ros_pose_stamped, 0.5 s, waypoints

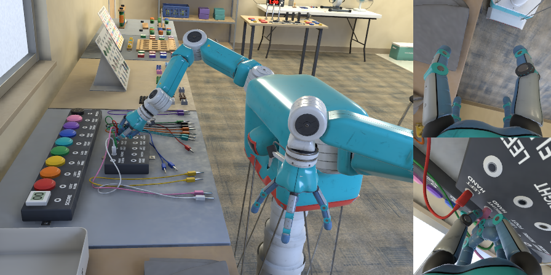R 557 -355 846, 70 -12 -70, 15 99 -2, 7, tips 0 -8 126, -12 0 96, 0 13 122, 17 0 76. L 233 459 1025, 0 0 -100, -50 -87 0, 126, tips 0 73 123, 73 0 123, 0 -73 123, -73 0 123. Base. Camera 577 1105 1506, -22 -89 -41, -98 21 6
right_pose: {position: {x: 0.5574, y: -0.3551, z: 0.8463}, orientation: {x: 0.066, y: 0.920, z: -0.039, w: 0.385}}
right_gripper: {position: 0.0075}
right_thumb: {thumb_x: 0.0000, thumb_y: -0.0076, thumb_z: 0.1263}
right_index: {index_x: -0.0116, index_y: 0.0000, index_z: 0.0963}
right_middle: {middle_x: 0.0000, middle_y: 0.0133, middle_z: 0.1223}
right_ring: {ring_x: 0.0175, ring_y: 0.0000, ring_z: 0.0761}
left_pose: {position: {x: 0.2330, y: 0.4586, z: 1.0251}, orientation: {x: 0.966, y: -0.260, z: -0.001, w: 0.001}}
left_gripper: {position: 0.1261}
left_thumb: {thumb_x: 0.0000, thumb_y: 0.0727, thumb_z: 0.1231}
left_index: {index_x: 0.0728, index_y: 0.0000, index_z: 0.1231}
left_middle: {middle_x: 0.0000, middle_y: -0.0728, middle_z: 0.1231}
left_ring: {ring_x: -0.0728, ring_y: 0.0000, ring_z: 0.1231}
base: {forward: 0.0000, left: 0.0000, turn_left: 0.000}

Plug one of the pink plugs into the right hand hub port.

right_pose: {position: {x: 0.5570, y: -0.3555, z: 0.8401}, orientation: {x: 0.066, y: 0.922, z: -0.039, w: 0.380}}
right_gripper: {position: 0.0384}
right_thumb: {thumb_x: 0.0000, thumb_y: -0.0354, thumb_z: 0.1294}
right_index: {index_x: -0.0179, index_y: 0.0000, index_z: 0.0840}
right_middle: {middle_x: 0.0000, middle_y: 0.0198, middle_z: 0.1232}
right_ring: {ring_x: 0.0173, ring_y: 0.0000, ring_z: 0.0798}
left_pose: {position: {x: 0.2342, y: 0.4582, z: 1.0252}, orientation: {x: 0.966, y: -0.260, z: -0.001, w: 0.001}}
base: {forward: 0.0001, left: 0.0000, turn_left: 0.000}
